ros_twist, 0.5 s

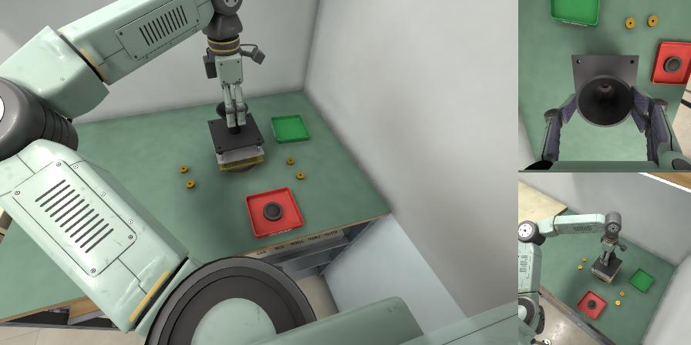R 697 -74 190, 0 0 -100, -100 -4 0, 81. Base. Head -15 52. Camera 229 -20 520, 60 -16 -79, -26 -96 0

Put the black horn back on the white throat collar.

twist: {linear: {x: -0.001, y: 0.000, z: -0.035}, angular: {x: 0.00, y: 0.00, z: 0.00}}
gripper: {position: 0.074}
cmd_vel: {linear: {x: 0.000, y: 0.000}, angular: {z: 0.000}}
head: {pan: 0.00, tilt: 0.00}
